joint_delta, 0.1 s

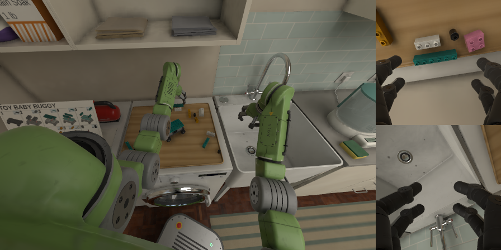R joints -15 16 55 56 135 127 66, 654 -43 165, 41 11 -91, 7 99 15, 44, tips 18 -30 146, 18 30 146, -18 30 146, -18 -30 146. L joints 18 39 33 36 141 110 55, 701 413 92, 26 15 -95, -32 94 6, 106, tips 18 62 147, 18 -60 147, -18 -60 147, -18 61 147. Torso joints 687. Base. Camera 105 35 679, 57 28 -77, 43 -90 0

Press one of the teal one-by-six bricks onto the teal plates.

R500500500500500500500501t500500500i500501500m500501500r500499500 L500575391487555372661502t500500499i500498500m500498500r500501500 B500500500
